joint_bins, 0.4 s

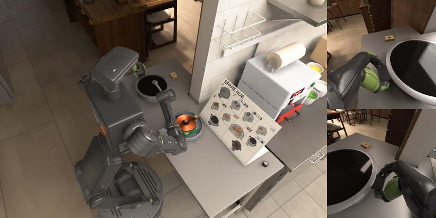R joints 40 -1 -68 96 12 -73 79, 417 197 48, -6 47 -88, 99 12 0, 41, tips 15 18 124, 24 75 125, 6 72 125, -10 40 62, -21 40 56. L joints -16 46 34 97 79 -71 -3, 383 471 49, 5 -47 -88, -99 -12 1, 42, tips 15 -19 124, 24 -76 125, 6 -74 125, -10 -40 61, -21 -40 55. Torso joints 458. Base. Camera -174 -710 1205, 35 54 -76, 85 -52 2

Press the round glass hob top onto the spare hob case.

129 128 128 129 129 127 128 69 128 128 128 128 128 128 128 128 128 128 128 126 128 129 126 128 129 128 129 128 127 129 72 128 128 128 128 128 128 128 128 128 128 127 126 128 127 127 128 128 128 128
